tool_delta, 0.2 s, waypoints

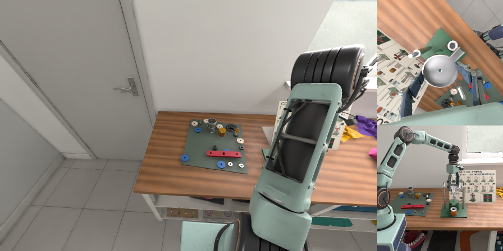R 544 527 443, 0 100 1, -62 0 -79, 97. Base. Camera 737, 0 71 70, 100 0 0

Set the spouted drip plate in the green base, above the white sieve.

R501502500499501499490 B500500500
